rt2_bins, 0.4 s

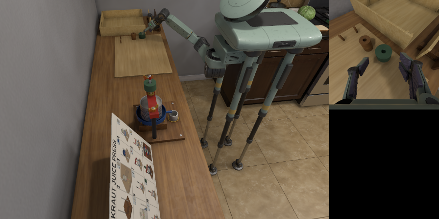R 589 -658 85, 50 -49 -71, -70 -71 -1, 78. Base. Camera 709 1066 907, -11 -69 -71, -99 15 1

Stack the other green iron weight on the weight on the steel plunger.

0 130 126 126 129 128 126 90 128 128 128
